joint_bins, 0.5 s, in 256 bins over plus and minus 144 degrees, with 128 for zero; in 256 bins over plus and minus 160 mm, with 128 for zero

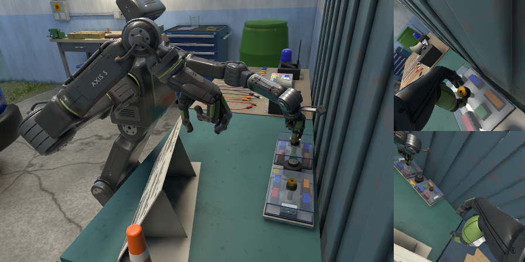R joints 131 83 -91 102 100 -91 7, 403 -418 383, 0 0 -100, 97 26 0, 46, tips 15 16 124, 24 77 126, 6 77 125, -10 40 66, -21 39 59. L joints 82 -2 -86 42 49 -104 116, 621 94 96, -1 -1 -100, -26 -97 1, 31, tips 15 -24 124, 24 -69 125, 6 -69 126, -10 -40 66, -21 -39 60. Torso joints 466. Base. Camera 569 -922 660, -30 83 -48, 95 31 -5

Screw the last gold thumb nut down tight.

128 128 128 128 128 128 128 122 128 128 128 128 128 128 128 128 128 128 128 128 128 128 128 128 134 126 140 128 132 124 16 129 117 125 127 133 126 128 133 126 128 128 126 128 128 126 129 128 128 128
